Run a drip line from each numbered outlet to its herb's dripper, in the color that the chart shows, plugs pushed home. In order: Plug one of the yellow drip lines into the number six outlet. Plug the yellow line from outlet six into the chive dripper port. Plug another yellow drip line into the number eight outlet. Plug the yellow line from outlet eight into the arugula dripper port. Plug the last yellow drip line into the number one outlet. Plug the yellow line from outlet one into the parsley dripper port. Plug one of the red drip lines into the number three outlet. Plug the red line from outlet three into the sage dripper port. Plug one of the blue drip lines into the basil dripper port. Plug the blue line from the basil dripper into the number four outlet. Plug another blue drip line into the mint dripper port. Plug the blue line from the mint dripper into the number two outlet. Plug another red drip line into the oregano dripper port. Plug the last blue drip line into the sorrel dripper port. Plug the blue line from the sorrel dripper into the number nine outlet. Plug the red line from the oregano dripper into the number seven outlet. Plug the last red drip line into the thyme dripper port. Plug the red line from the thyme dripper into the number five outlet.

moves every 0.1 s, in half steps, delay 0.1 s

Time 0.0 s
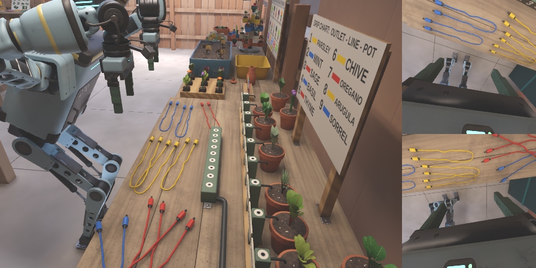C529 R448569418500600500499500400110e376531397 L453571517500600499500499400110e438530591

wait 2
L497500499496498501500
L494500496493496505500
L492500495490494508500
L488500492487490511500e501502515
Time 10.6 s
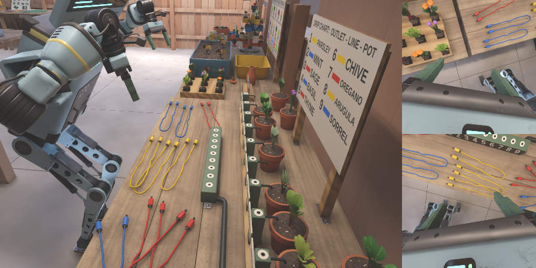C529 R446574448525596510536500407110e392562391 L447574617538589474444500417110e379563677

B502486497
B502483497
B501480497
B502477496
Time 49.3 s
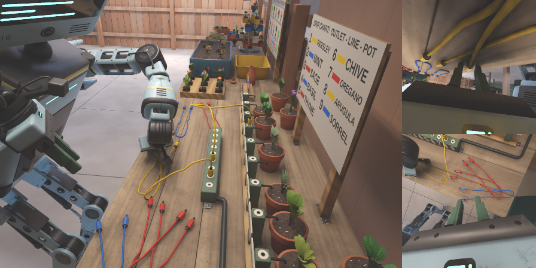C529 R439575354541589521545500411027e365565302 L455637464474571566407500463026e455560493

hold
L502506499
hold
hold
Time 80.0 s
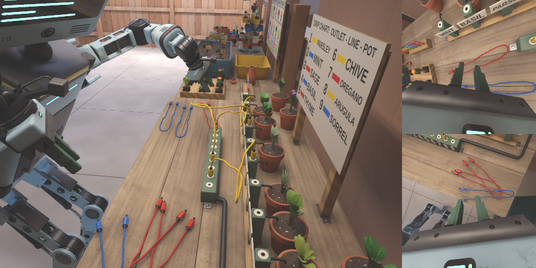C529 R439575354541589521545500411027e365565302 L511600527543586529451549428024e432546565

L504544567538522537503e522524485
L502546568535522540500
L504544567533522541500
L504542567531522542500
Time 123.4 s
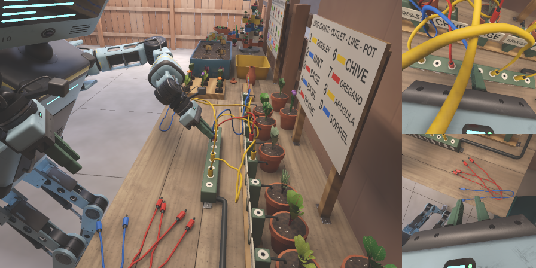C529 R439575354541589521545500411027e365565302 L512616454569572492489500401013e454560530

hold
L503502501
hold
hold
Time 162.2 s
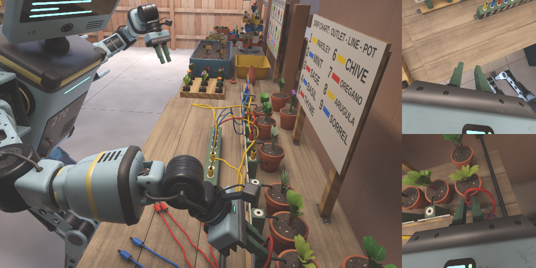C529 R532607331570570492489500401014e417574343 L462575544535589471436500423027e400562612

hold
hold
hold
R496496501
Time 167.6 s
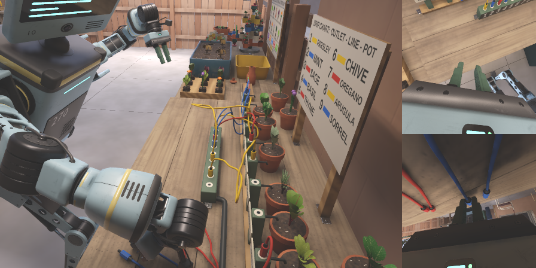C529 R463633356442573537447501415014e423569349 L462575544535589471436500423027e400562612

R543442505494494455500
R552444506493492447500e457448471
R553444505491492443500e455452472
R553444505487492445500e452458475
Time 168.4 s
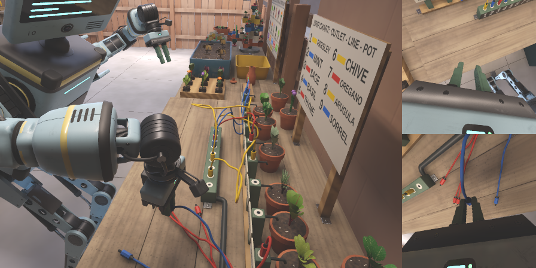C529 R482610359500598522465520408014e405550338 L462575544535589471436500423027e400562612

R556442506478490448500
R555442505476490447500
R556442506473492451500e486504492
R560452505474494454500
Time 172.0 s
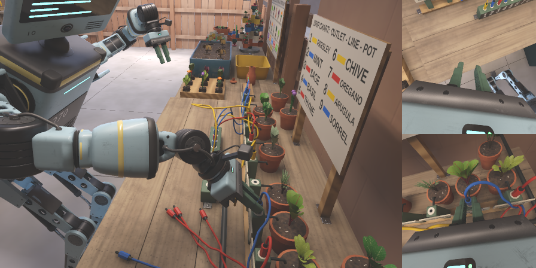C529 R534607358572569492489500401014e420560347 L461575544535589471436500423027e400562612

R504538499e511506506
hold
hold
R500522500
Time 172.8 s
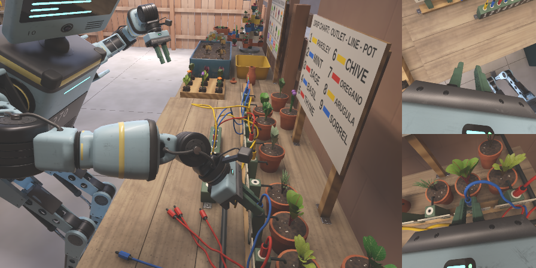C529 R534608358572569492489500401014e420559348 L462575544535589471436500423027e400562612

hold
hold
R496496501499500503510
hold
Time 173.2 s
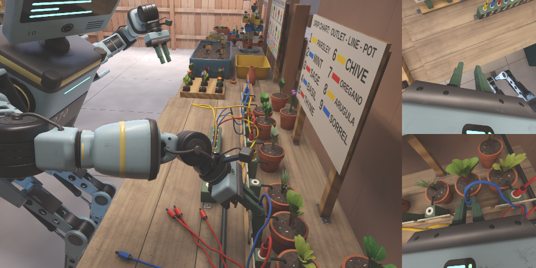C529 R534608358571570492489500401014e421559348 L462575544535589471436500423027e400562612

R496496501500500500500
hold
R497496499
R490490502
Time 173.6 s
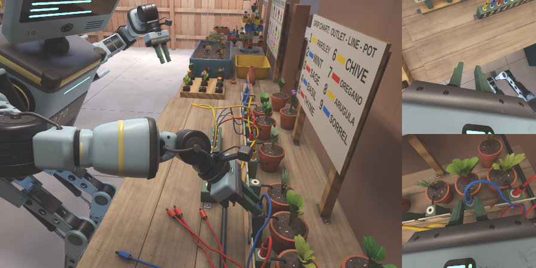C529 R534608358571570492489500401024e420559348 L462575544535589471436500423027e400562612

R475476503
R458462503
R442448505
R426436507e438468462
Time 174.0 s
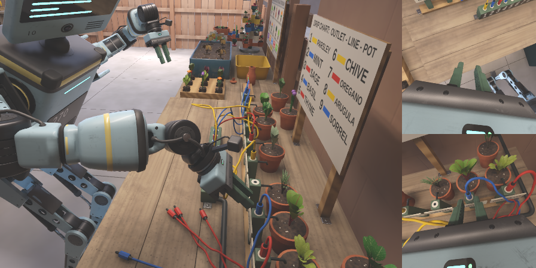C529 R527601359571570492489500401024e416556344 L462575544535589471436500423027e400562612

R415438507501500504500e434470463
R412452504504500511500e438480468
R418478497509502522500e453488477
R425504490513502534500
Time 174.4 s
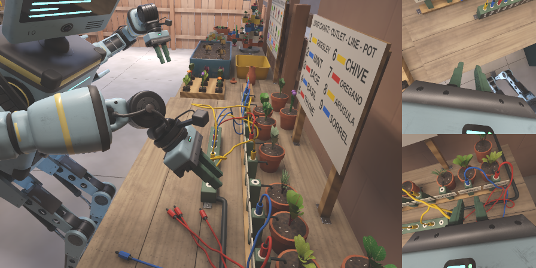C529 R508589360567574494489502401024e402551336 L461575544535589471436500423027e400562612

R435530486515502546500
R440548484518504553500
R443556481520506557500
R443558481518506557500
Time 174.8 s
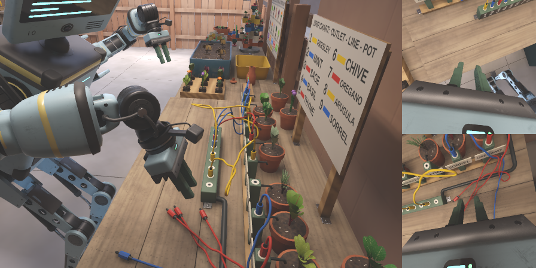C529 R494596357538592502484509402024e399551334 L462575544535589471436500423027e400562612

R443558481516506558503e538502520
R443558481516506558500
R443554481514506559500
R443556479512504560500
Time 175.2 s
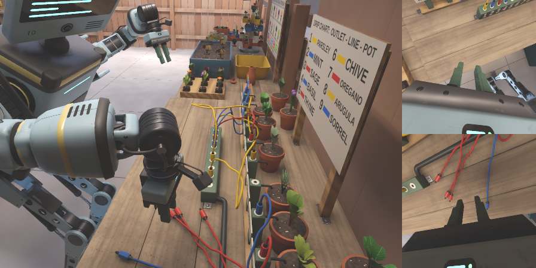C529 R481609353496599514475512404027e406552338 L462575544535589471436500423027e400562612

R445556480509504558500
R445554480508506559500
R449550483506504555500
R454546486506504549500e547542544
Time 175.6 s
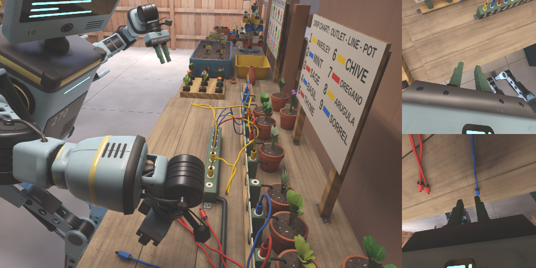C529 R469620348454586522467506406027e418560345 L462575544535589471436500423027e400562612

R463536488504502539500e545532545
R477522491503500525500e537516540
R490510495501500513500e523504527
Re511498513
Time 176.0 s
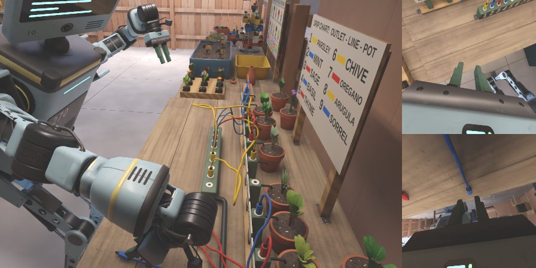C529 R462627346435571526464501407027e427568354 L462575544535589471436500423027e400562612

hold
hold
hold
hold
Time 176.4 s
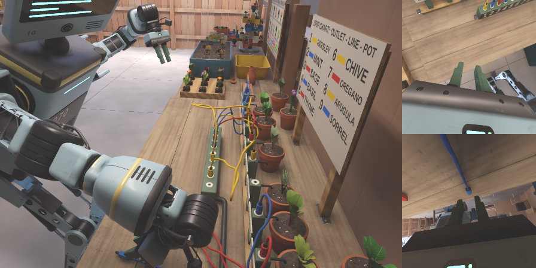C529 R462627346434571525464500407027e429567356 L462575544535589471436500423027e400562612

hold
hold
hold
hold
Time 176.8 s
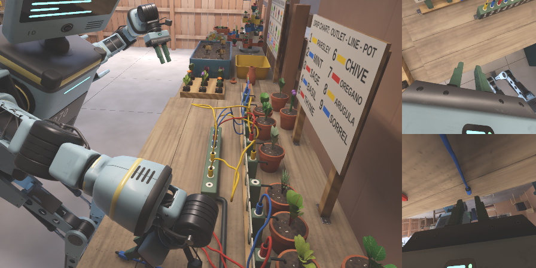C529 R462627345434571525464500407027e429567355 L462575544535589471436500423027e400562612

hold
hold
R492508501
R482518505
R475526507500502500500e470502466
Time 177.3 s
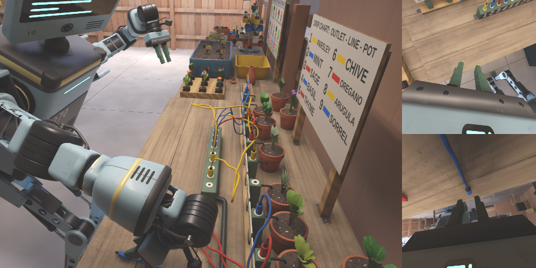C529 R462628346434571525464500407027e428567355 L462575544535589471436500423027e400562612

R471532509e471510464
R479534506e481514477
R491528504e493514492
R496520501e499516496
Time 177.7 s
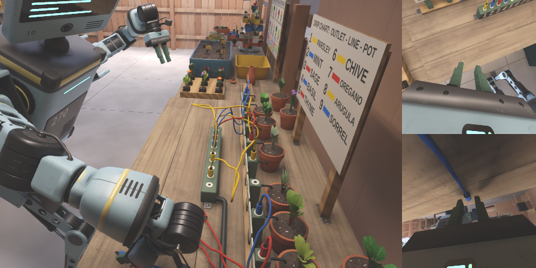C529 R456635347434571526464500407027e422568348 L461575544535589471436500423027e400562612

R500512500e500510500
R500508500
hold
R500508500500500500473
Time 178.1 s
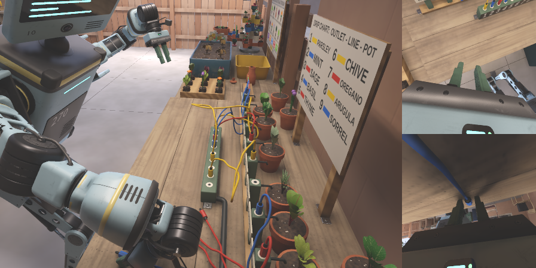C529 R456637348434571526464500407027e422570348 L461575544535589471436500423027e400562612

hold
hold
hold
hold
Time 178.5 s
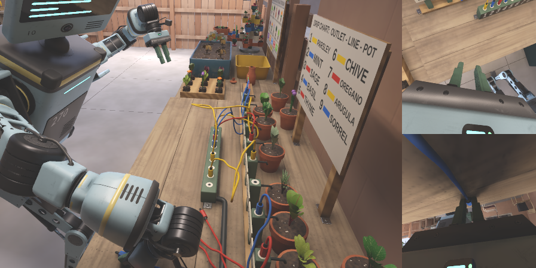C529 R456637348434571526464500407013e422570348 L461575544535589471436500423027e400562612

hold
R498498501
R500486500499500498500
R505466507499500492500
R511452517499498481500
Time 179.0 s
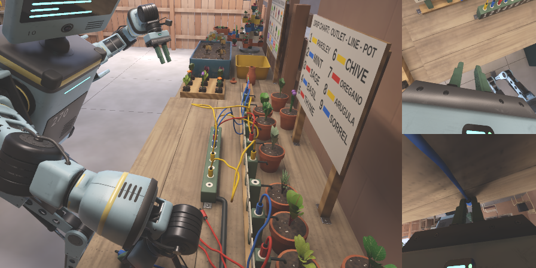C529 R456635348435572526464500407014e422569348 L462575544535589471436500423027e400562612

R521444528497498469500
R530444540494498457500e447440467
R537450552493496449500e448444471
R541460562495494446500e449466472
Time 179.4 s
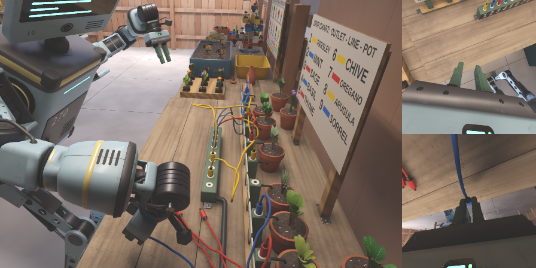C529 R461623355456587521466506406014e413558341 L462575544535589471436500423027e400562612

R545470566492494445500e458490475
R548474569491496443500e468490482
R551478571489494444500
R549478571487494445500
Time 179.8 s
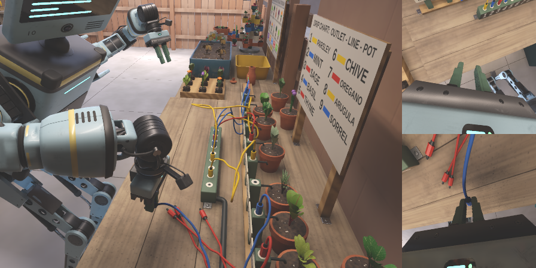C529 R471616370495599514474512404014e404553336 L462575544535589471436500423027e400562612

R551478571486494446500
R551478571486494446500
R549478571484494446500
R549480571482494447500e531500518
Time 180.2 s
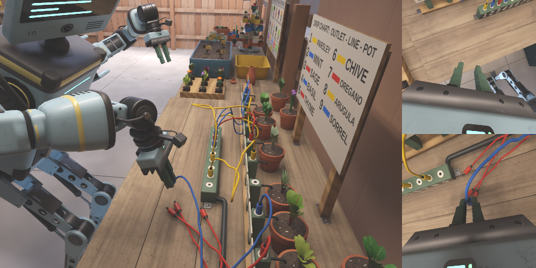C529 R482612386535593503483509402014e403550337 L462575544535589471436500423027e400562612

R553484565483496451500
R558492557485496456500
R563510540488496468500
R564526521492498479500
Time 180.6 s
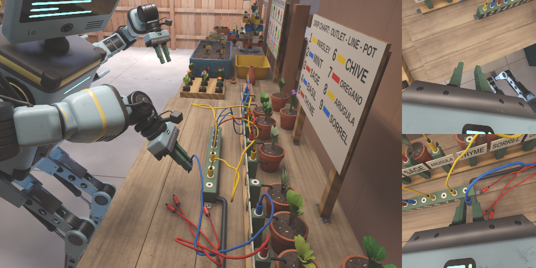C529 R494609399565576494489502401014e412550343 L462575544535589471436500423027e400562612

R560536505
R548538497e528514522
R530530495
R516518496
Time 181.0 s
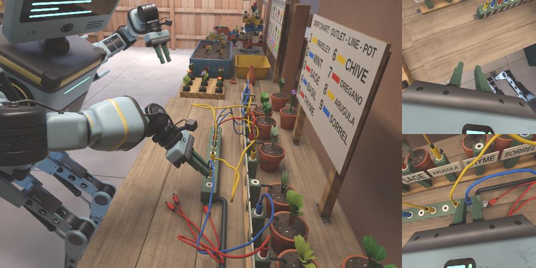C529 R506616401570571493489500401014e420554349 L462575544535589471436500423027e400562612

hold
R503502497
hold
hold
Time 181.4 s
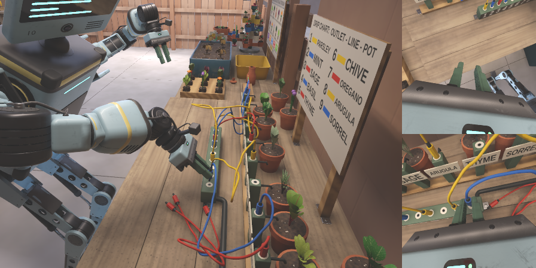C529 R508618400570572493489500401014e421555349 L462575544535589471436500423027e400562612

hold
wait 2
R498506501499500496500
R496512501498500494500
R496518501500500494500
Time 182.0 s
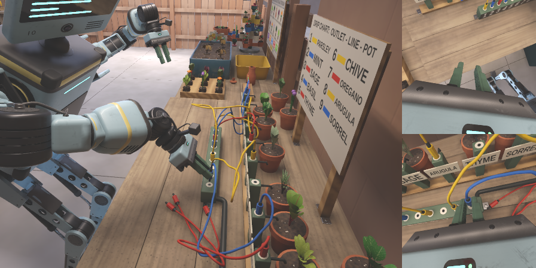C529 R507618400570571492489500401014e421556349 L462575544535589471436500423027e400562612

R498520501500500496500
R500522500
R500526500
R500532500
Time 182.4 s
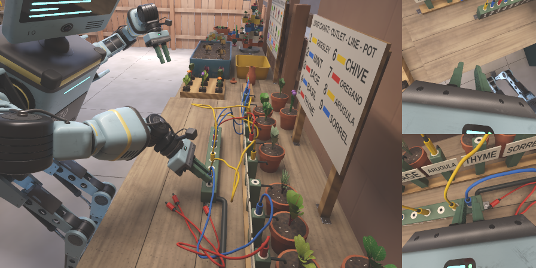C529 R507622400573568492489500401014e422559349 L461575544535589471436500423027e400562612

R500532500
R500534500
R503530501
hold
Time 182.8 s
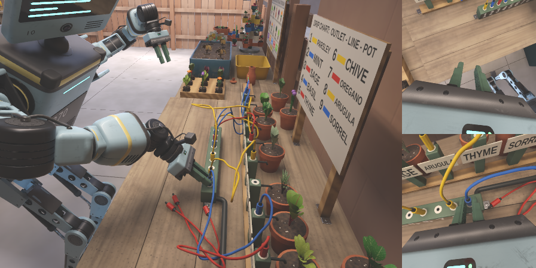C529 R507624400574567492489500401014e422561349 L461575544535589471436500423027e400562612

hold
R500522500
R498514501e503490503
R498504501e501488504
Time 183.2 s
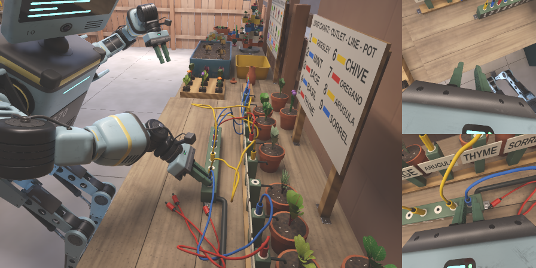C529 R507625400574567492489500401014e422561349 L461575544535589471436500423027e400562612

R496498501
R496496501
hold
hold
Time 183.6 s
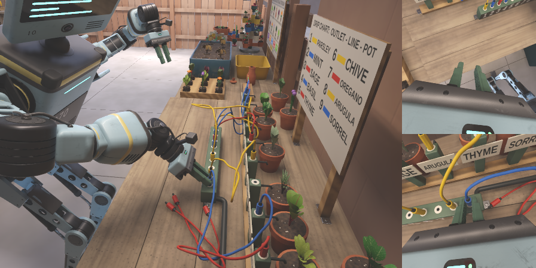C529 R507624400573568492489500401014e422560349 L462575544535589471436500423027e400562612

R496496501500500500510
hold
hold
R500500500
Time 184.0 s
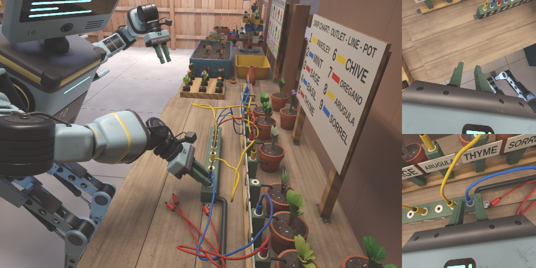C529 R507624400573568492489500401024e422560349 L461575544535589471436500423027e400562612

R496496501
R490490502
R477476500
R463458504
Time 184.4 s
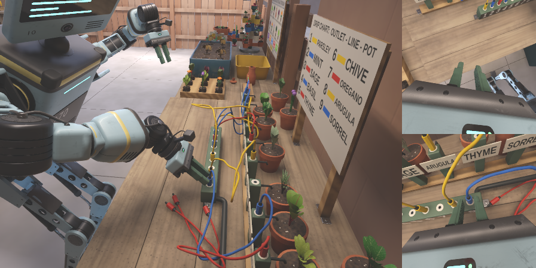C529 R505622400573568492489500401024e421559348 L462575544535589471436500423027e400562612

R454446503503502503500
R451442500509506507500e467464481
R455454494518512514500
R463472486527516520500
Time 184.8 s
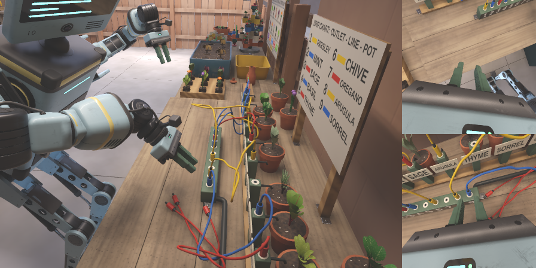C529 R496612401571570493487503401024e415553344 L462575544535589471436500423027e400562612

R473490480535520525503
R480504476540524527500
R484512474543526529500
R487516473542526531500
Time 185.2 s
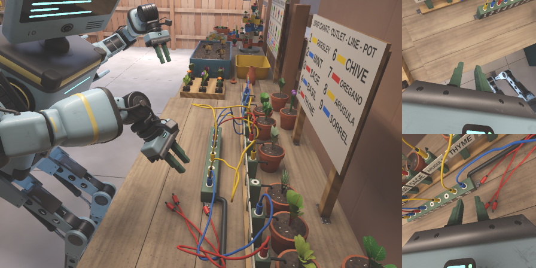C529 R489609397557582503470524408027e408553339 L462575544535589471436500423027e400562612

R490518469539526534500e488512490
R493520471538528537500e493508494
R497524471534530538500
R501526470531530537500
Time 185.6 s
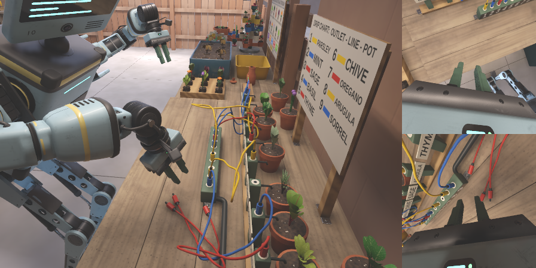C529 R487613390534591522440539430027e405556336 L462575544535589471436500423027e400562612

R507528474529528538500
R512528476528528541500
R520530480524528540500
R529532480521528539500
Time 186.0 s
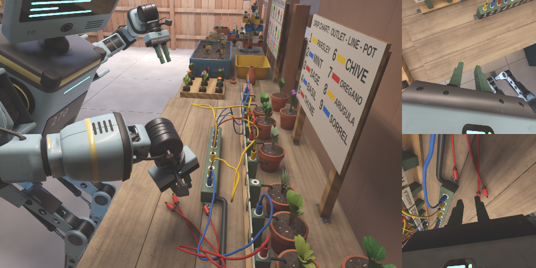C529 R489619384513592537416530454027e409560338 L462575544535589471436500423027e399562612

R538530481519526538500
R543526484514522531500
R546522485509518524500
R540518487507512519500
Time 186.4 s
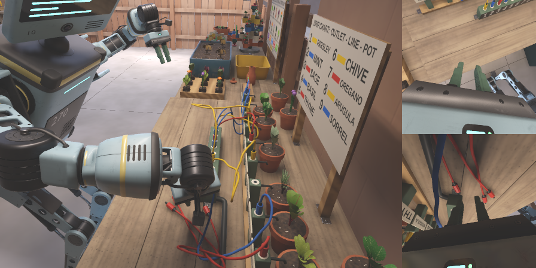C529 R498625380497588548404511473027e422567348 L462575544535589471436500423027e400562612

R534514489505508513500
R531512490502508510500
R525510493501506508500
R514506497500504506500
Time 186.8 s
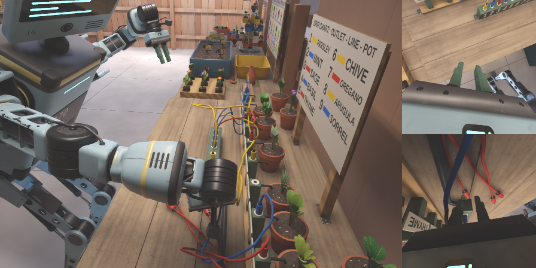C529 R505628378491585552402502480027e434573364 L462575544535589471436500423027e400562612

Re524516557
R501502497500502500500e512512532
Re504506509
R501498497500500500500
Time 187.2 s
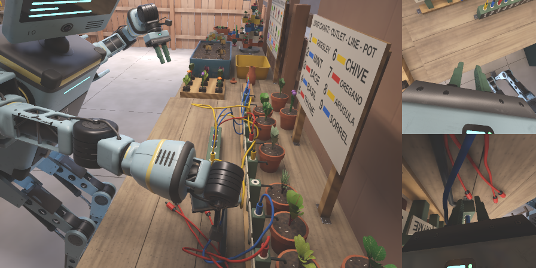C529 R507628378490585552402500481027e441577378 L461575544535589471436500423027e400562612

R499498498
hold
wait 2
R499514509500498500500
R499528520500494500500e506518521
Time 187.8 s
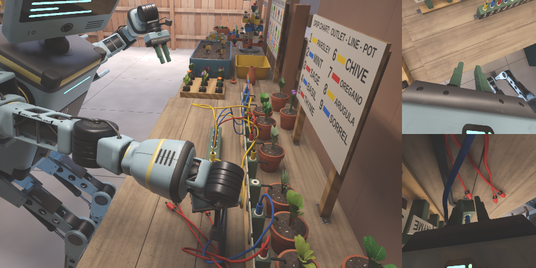C529 R507628378490585552402500481027e441576377 L462575544535589471436500423027e400562612

R499536524500494500500e502518506
R500536522500494500500e503520514
R498530511
R498522507
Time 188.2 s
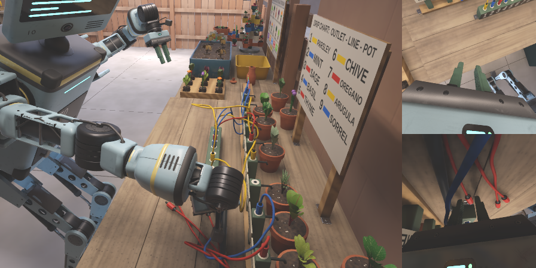C529 R506635382488585552403500477027e441580380 L462575544535589471436500423027e400562612

Re498502494
hold
R500510500498500501474
hold
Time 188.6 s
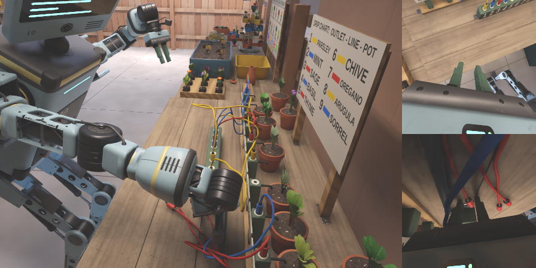C529 R506637382488585552403500476026e441581380 L461575544535589471436500423027e400562612

R500510500500500500500
hold
hold
hold
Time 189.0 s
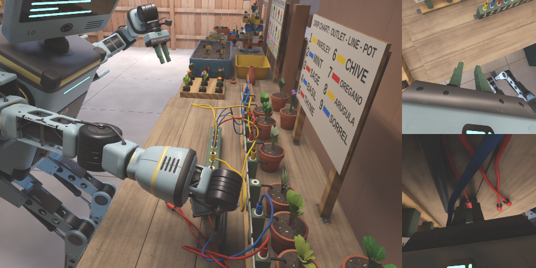C529 R506637382488585552403500476014e441581381 L461575544535589471436500423027e400562612

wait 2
R501500502e495494476
R501490502e481480451
R500478504500498494500
R498468507498494488500
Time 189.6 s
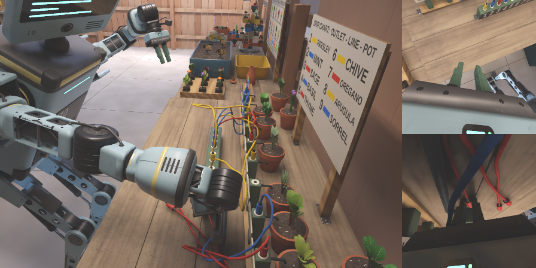C529 R506636382487585551403500476014e440579375 L462575544535589471436500423027e400562612

R499466509497494486500
R499466513495492482500
R496464519493488475500
R494462524492486469500
